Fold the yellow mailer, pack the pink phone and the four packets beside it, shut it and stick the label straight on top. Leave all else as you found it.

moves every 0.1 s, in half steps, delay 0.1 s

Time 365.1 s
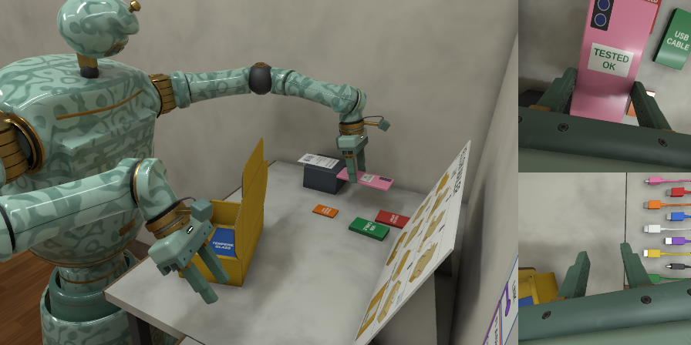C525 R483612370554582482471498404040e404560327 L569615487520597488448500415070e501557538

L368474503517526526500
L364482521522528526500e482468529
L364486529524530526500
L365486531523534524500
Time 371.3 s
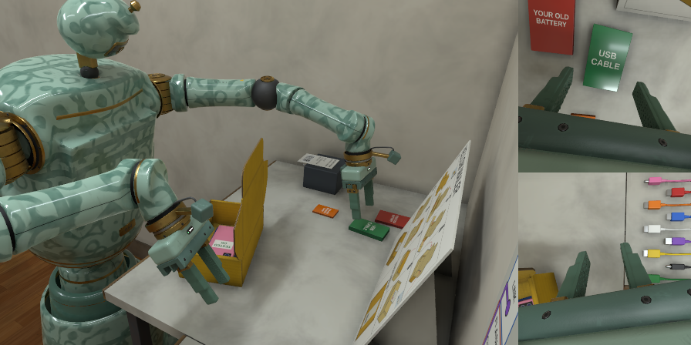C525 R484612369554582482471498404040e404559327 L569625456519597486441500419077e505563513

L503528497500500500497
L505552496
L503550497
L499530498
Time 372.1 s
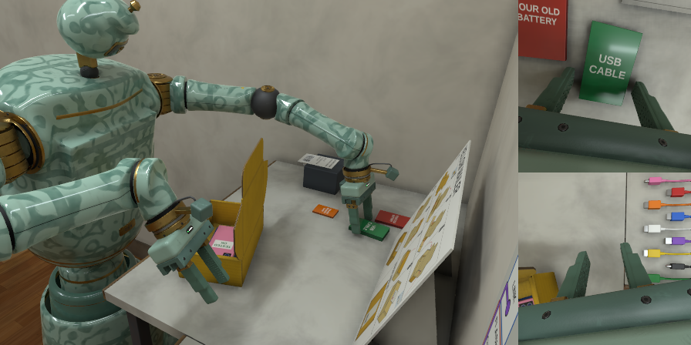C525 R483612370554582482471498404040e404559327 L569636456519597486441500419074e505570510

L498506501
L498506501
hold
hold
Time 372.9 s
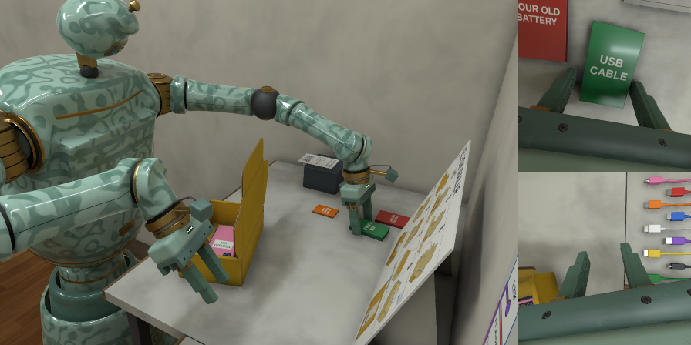C525 R483612370554582482471498404040e404560327 L570637456520597487441501419066e505570510

L497504499498500501495
hold
L497504497498500501495
hold
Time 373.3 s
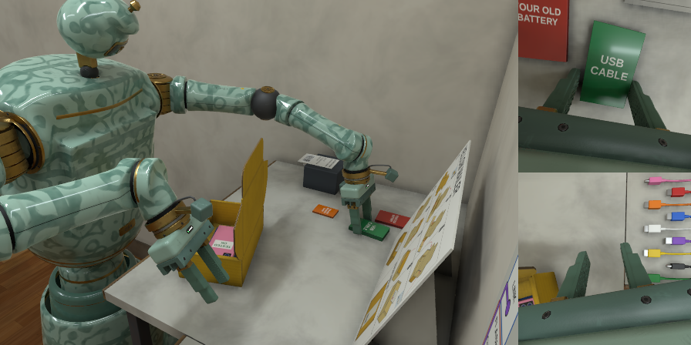C525 R483612370554582482471498404040e404560327 L570637456521597486441501419056e505570510

L497504497499500503495
hold
hold
hold
L486474509501504504495
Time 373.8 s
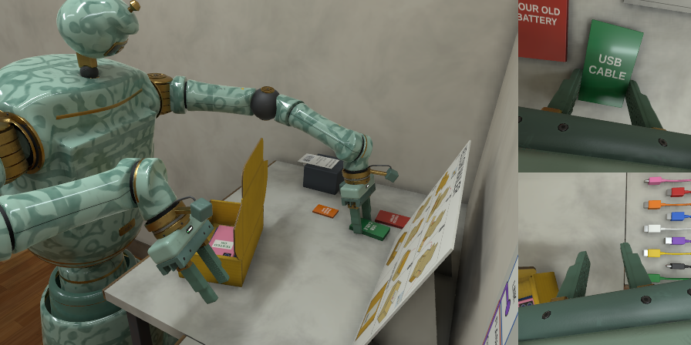C525 R483612370554582482471498404040e404560327 L570637456520597486441501419055e505570510

L474444524503508508500
L452426552508516512500e499448564
L429430577514524516500e494444580
L415444590520530521500
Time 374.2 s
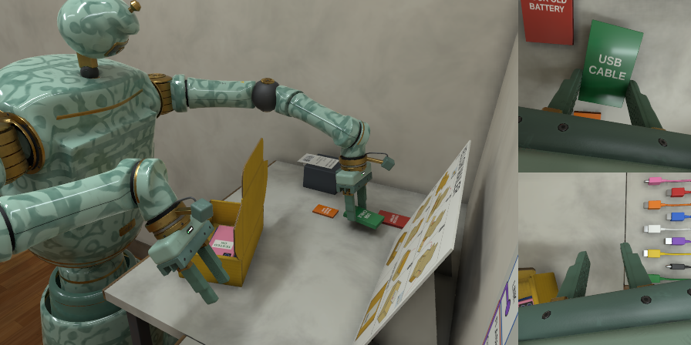C525 R483612370554582482471498404040e404559327 L564628461515598488436500423054e505564519

L410458594522532522500
L403462594524532519500
L397464588524532519500
L390466574522532516500
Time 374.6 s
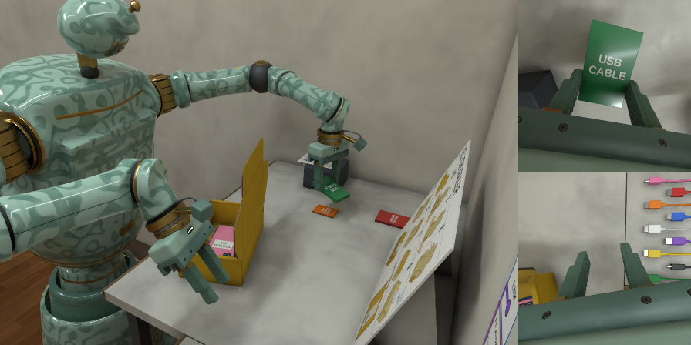C525 R483612370554582482471498404040e404560327 L544618481501600501421501439054e501556538

L385468558522530514500
L377470536518528511500
L374474514513526508500
L374480490508522506500e492466501
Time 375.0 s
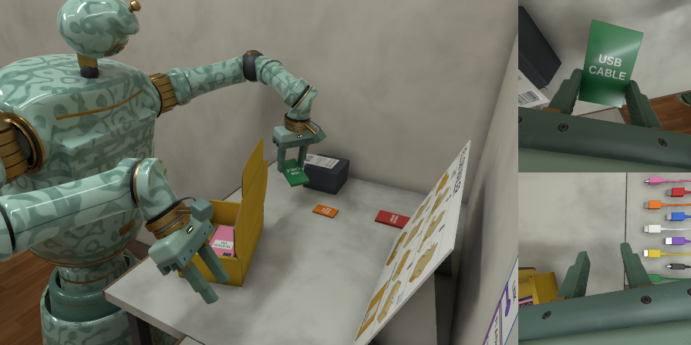C525 R483612370554582482471498404040e404560327 L523612492494599514410501456054e495550550

L375482469503518503500
L385488446496518501500
L394496426490522501500
L416506404481524500500
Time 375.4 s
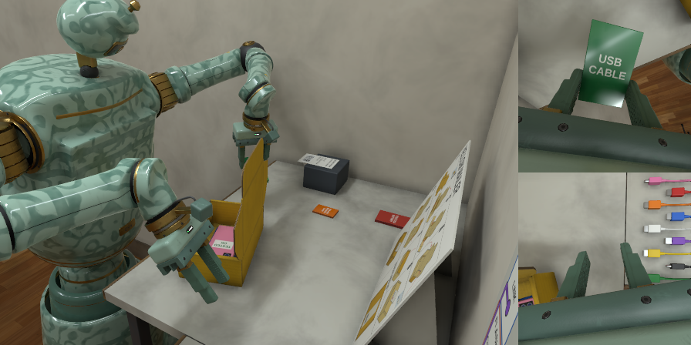C525 R483612370554582482471498404040e404559327 L494608486496598519404501473054e494543547

L436514387472526497500
L457518373465528497500
L475522365460528499500
L493524363456528502500
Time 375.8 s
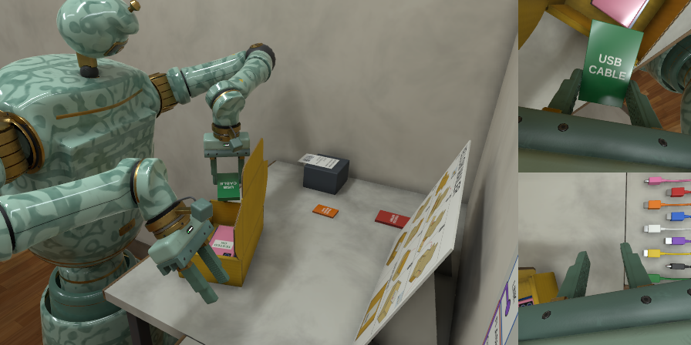C525 R483612370554582482471498404040e404559327 L480611462500600502400501492054e501544529

L505522372458526502500
L504514420473516501500
L500504470487506500500
hold
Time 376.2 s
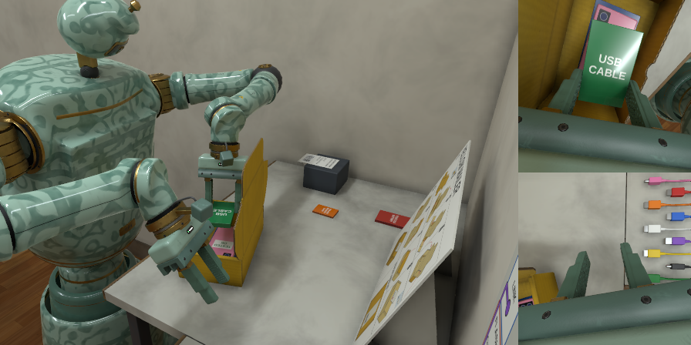C525 R484612370554582482471498404040e404559327 L480616438498598478400500510054e505557518

hold
L500528500
L500556500
L498566501
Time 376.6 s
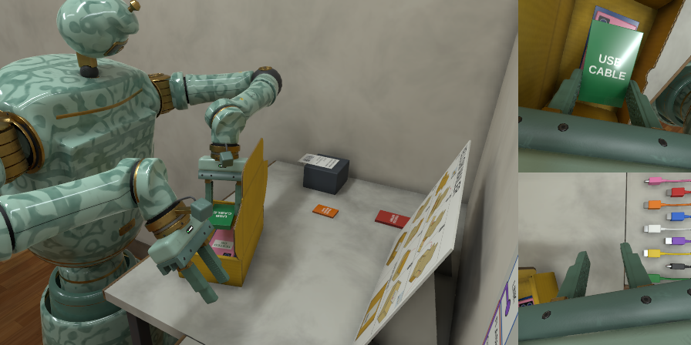C525 R483612370554582482471498404040e404559327 L480618437498597476401500510054e505559518

L498562501
L498546501
L498526501
L498514501
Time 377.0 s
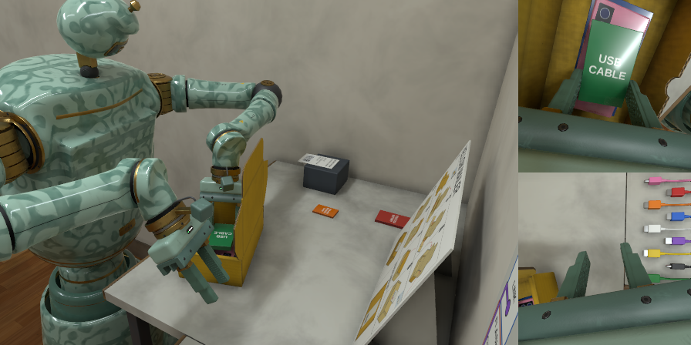C525 R483612370554582482471498404040e404559327 L480631437497597476401500510054e505568518

L500510500500500500510
L500504500500500500509
hold
hold
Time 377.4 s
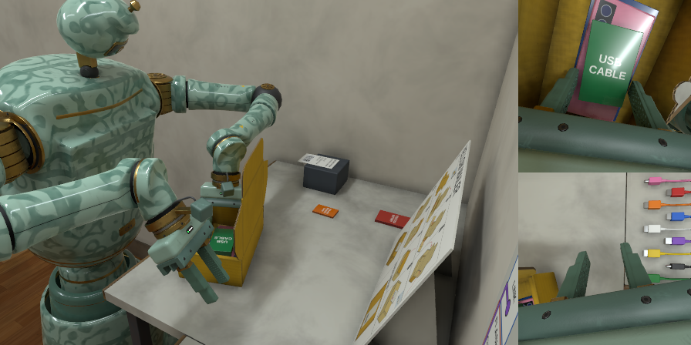C525 R483612370554582482471498404040e404559327 L480634437497597476401500510063e505570517

hold
hold
L498458501
L499414504
L499394522504496499500
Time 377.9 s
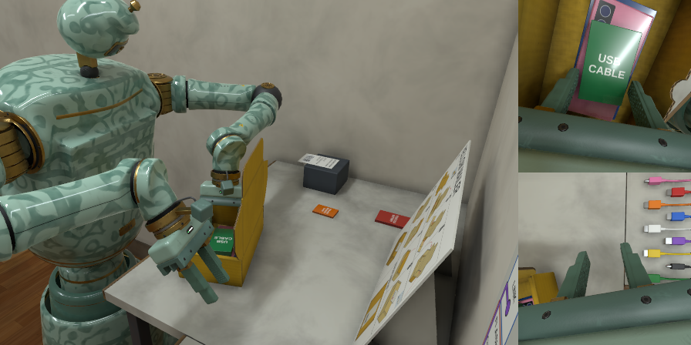C525 R484612370554582482471498404040e404560327 L480631437497597476401500510063e505567518

L498398545512492498500
L496426582521488499500
L496454613528482501505
L506474629532478500500
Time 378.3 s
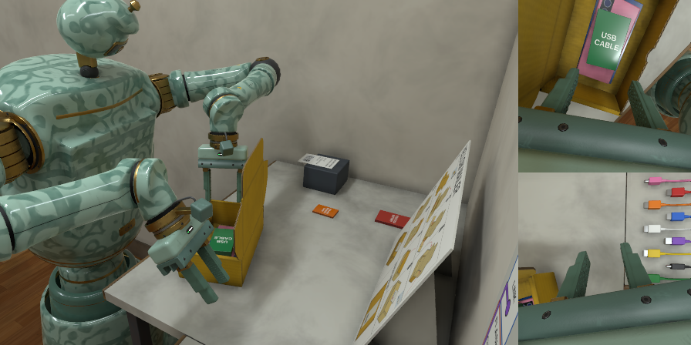C525 R483612370554582482471498404040e404559327 L480610447500599483400500504063e503550524

L521484628532476502507
L549490612528470503500
L578496594522466503505
L600502565513466502500
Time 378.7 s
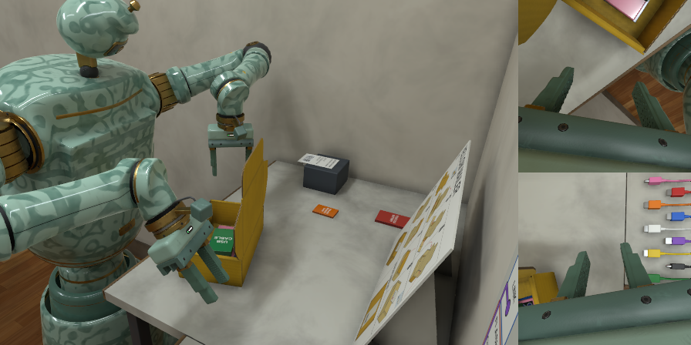C525 R483612370554582482471498404040e404559327 L485606473499600503401500485075e497543542

L614506542507468502500
L620514523499468498500
L625520508494468494500
L626522497489468491500
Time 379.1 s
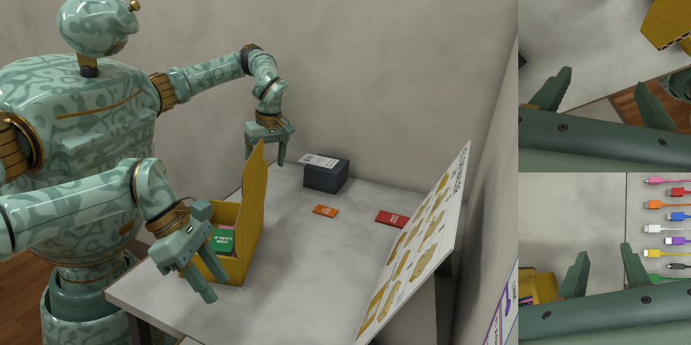C525 R483612370554582482471498404040e404559327 L508608483496600507408499462080e494547549

L625524487483468489500
L626528480480468486500
L627528476479470482500
L628528473478470478500
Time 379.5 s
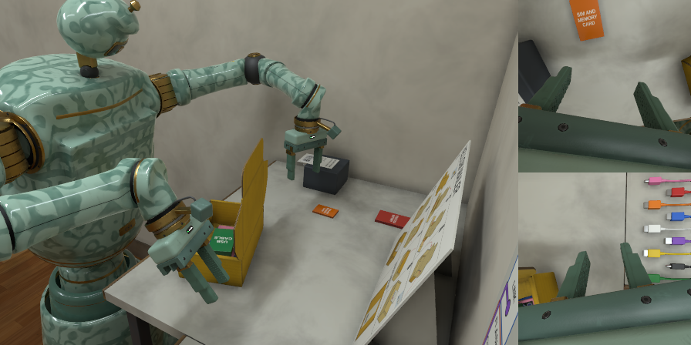C525 R483612370554582482471498404040e404559327 L535613481502600496419499441080e497553545

L627530469477468476500
L626532467476468474500
L627532463478468472500
L624530462480468471500
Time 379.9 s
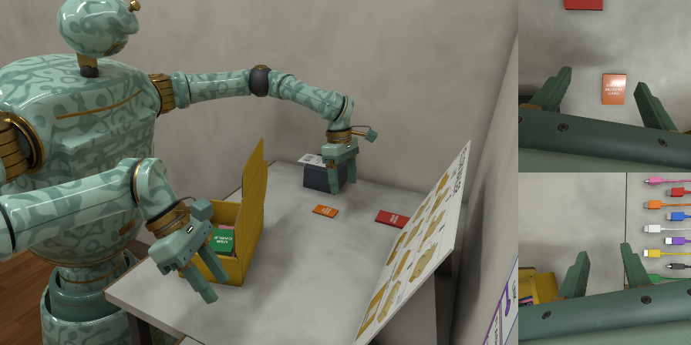C525 R483612370554582482471498404040e404559327 L562620475519597483434500424080e502561536

L614528463481472470500e513532432
L573518477487482479500
L525504493
hold
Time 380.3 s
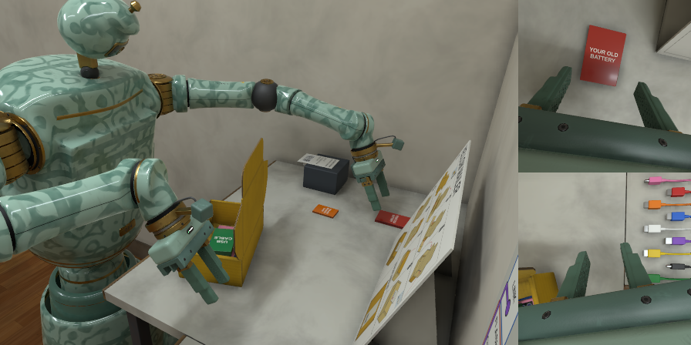C525 R484612370554582482471498404040e404560327 L585626468539589477450500414080e505568523

hold
L514526497499502498500
L525550493500504500500
L517548494
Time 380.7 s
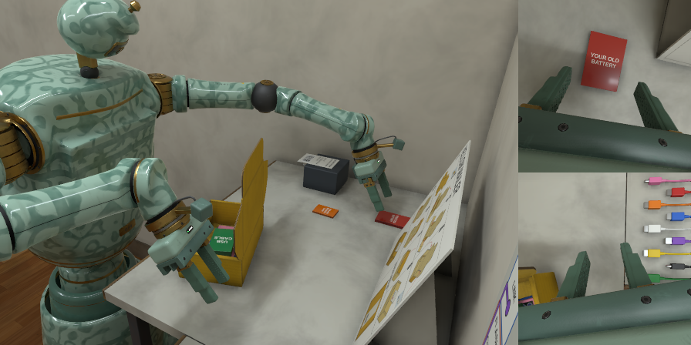C525 R483611370554582482471498404040e404560327 L586627468540588476450500414080e505569521

L505530496
L500516500
L498510501
L498508501
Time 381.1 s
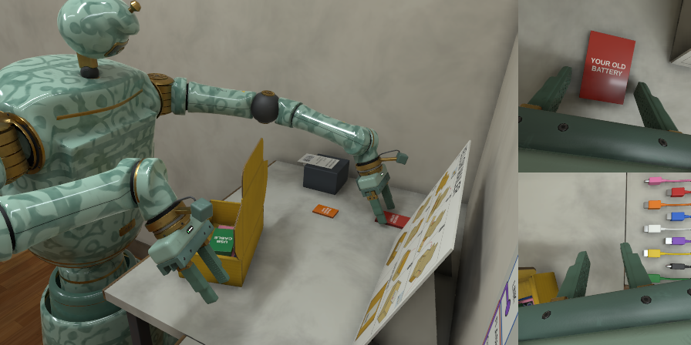C525 R483612370554582482471498404040e404560327 L589635467540588476448500414080e505575516

L501506502
L501506502
L500508500
hold
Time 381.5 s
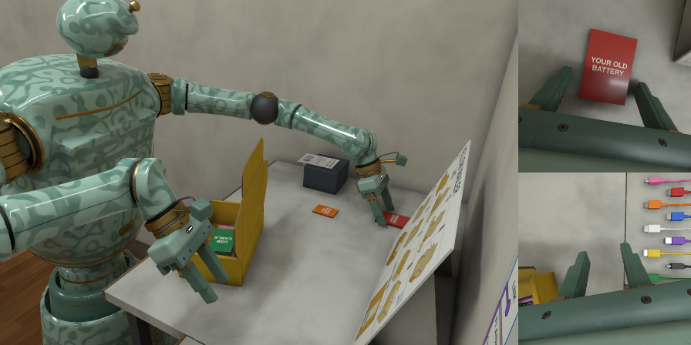C525 R483611370554582482471498404040e404560327 L589636467540588476449500414080e505575515

L498508501500502500495
hold
L497506499499500503495
hold
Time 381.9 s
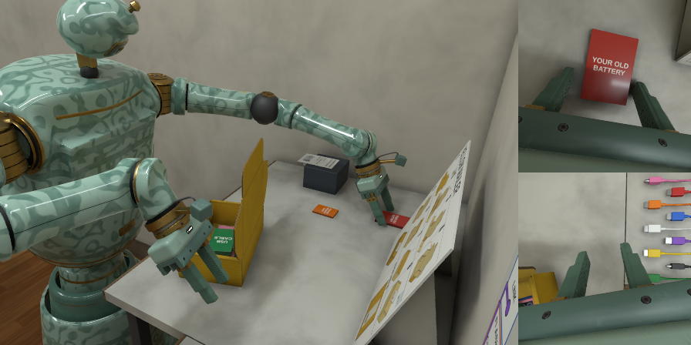C525 R483612370554582482471498404040e404560327 L589636468541588476448501415075e505575516

L497506497498500501495
hold
L497506497499500503495
hold
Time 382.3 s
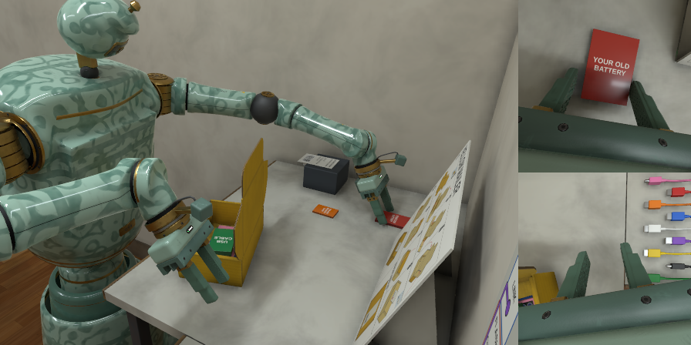C525 R483612370554582482471498404040e404560327 L589636468541588476449501414066e505575516

L497506497499502503495
hold
L497506497498500501495
hold
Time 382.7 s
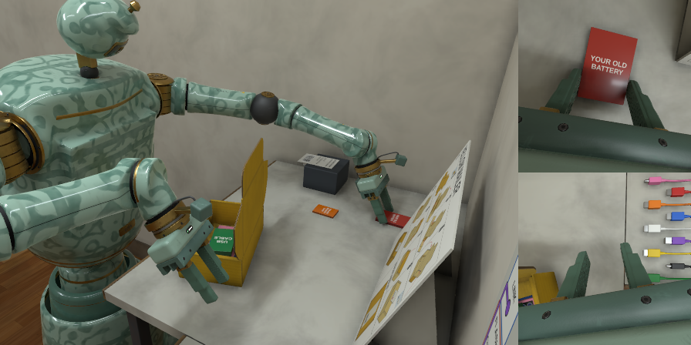C525 R483611370554582482471498404040e404560327 L589636468541588476448501415058e505575516

hold
L497506497499500503500
hold
hold
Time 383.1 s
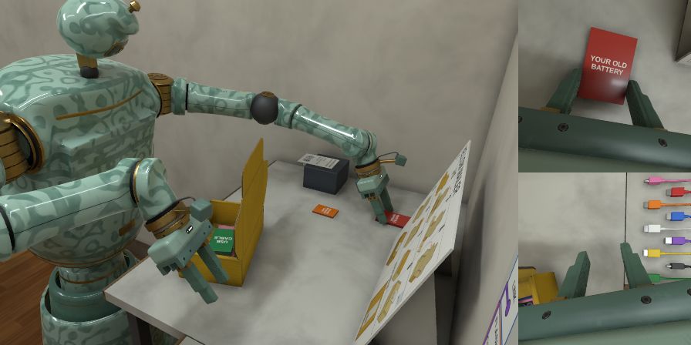C525 R483612370554582482471498404040e404560327 L589636468541588476448501414057e505575516

L484476501499504504500
L464446506503508509500
L435426520509514514500e498444562
L403426531515522520500
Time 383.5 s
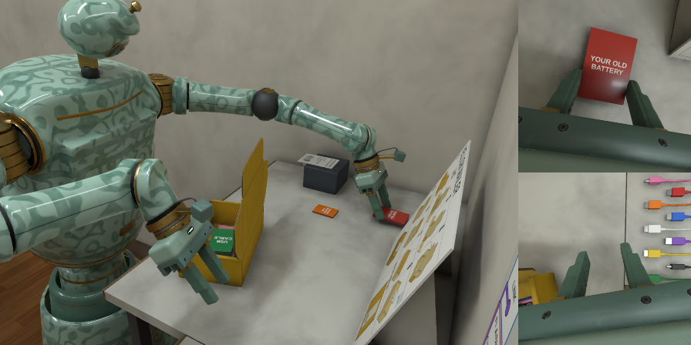C525 R484612370554582482471498404040e404560327 L586632468538590476446500416057e505572520

L383438540519526525500
L375452543522528528500
L374462541524528528500
L372466539525528525500e483462542
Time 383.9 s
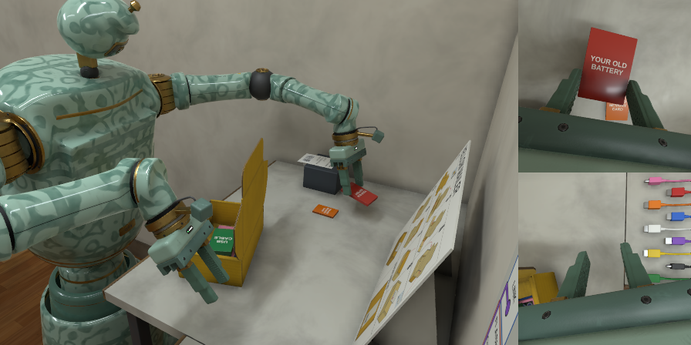C525 R483612370554582482471498404040e404560327 L562619476519597483432501426057e502561537

L369468536525530523500e481462538
L367468531524530519500e481462532
L366472522520530516500
L370474515517530513500
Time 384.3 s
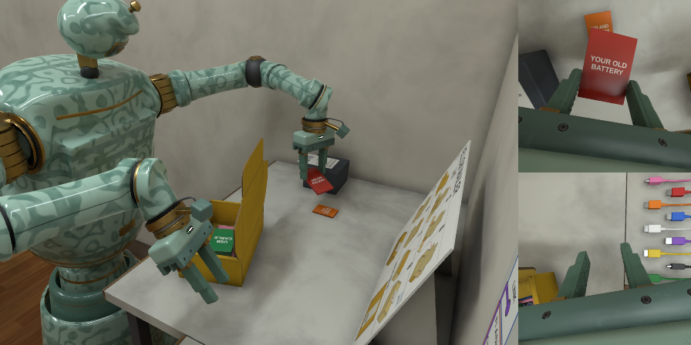C525 R483612370554582482471498404040e404560327 L534612483502600498418501443057e497553546

L371476506514532510500
L369480494511532507500
L371486476503534501500
L380494457491534499500
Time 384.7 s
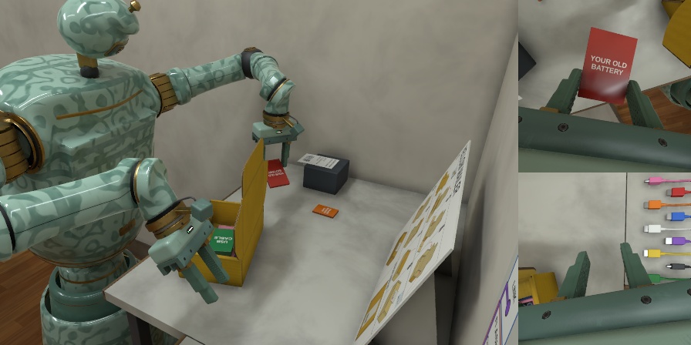C525 R483612370554582482471498404040e404560327 L507608483497600508407501463057e494548549

L399504427478534499500
L420514401466536499500
L442522380455534498500
L461524367447530499500
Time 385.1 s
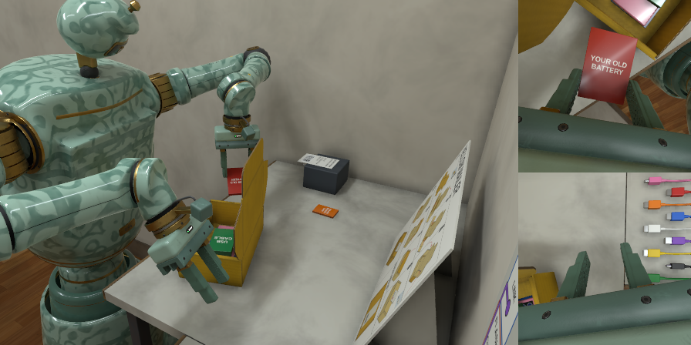C525 R483612370554582482471498404040e404559327 L485609468501600495401500488057e498548542

L478526362444528502500
L492524372446524504500
L498514420463514502500
L499502471
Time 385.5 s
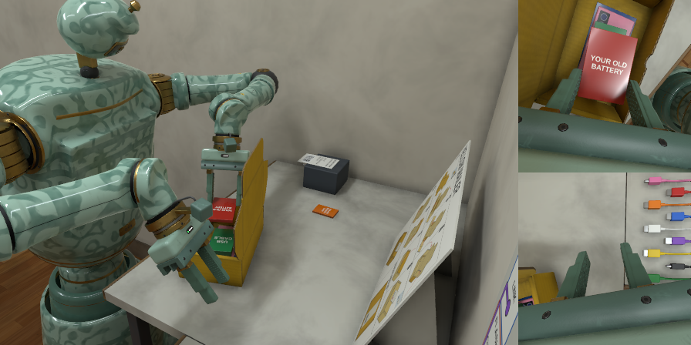C525 R483612370554582482471498404040e404559327 L480615440495591460400499510057e503564531

hold
hold
L497522499
L497544499
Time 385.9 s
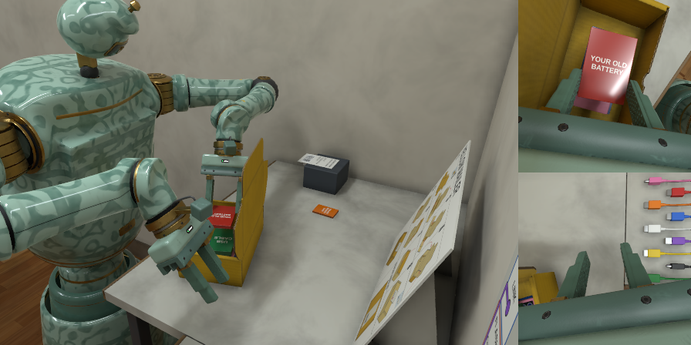C525 R483611370554582482471498404040e404559327 L480615436494588453401500512057e503567531

L497552499
L496550501
L496538501
L498524501
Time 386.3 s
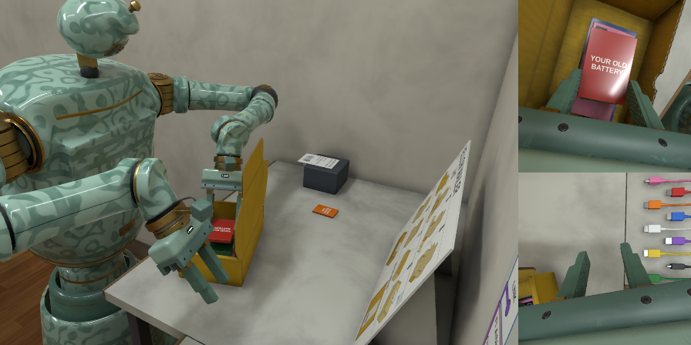C525 R483612370554582482471498404040e404560327 L480626436494588454401500512057e503574531

L500514500
L500510500500500500510
L498506501500500500508
hold
